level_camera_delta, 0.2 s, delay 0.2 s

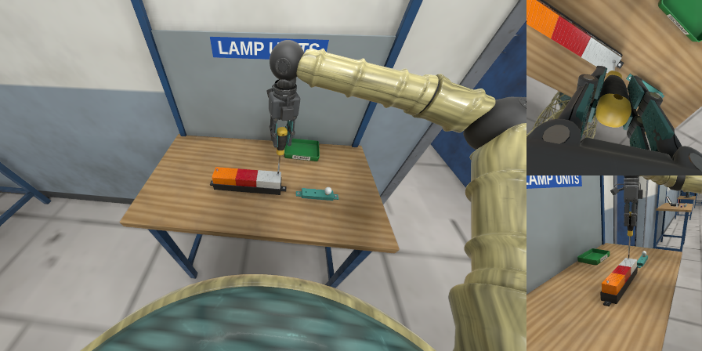R 60 398 540, 0 100 0, 98 0 18, 32. Camera 656, 0 73 68, 100 0 0

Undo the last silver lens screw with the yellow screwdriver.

R498500499501593500491
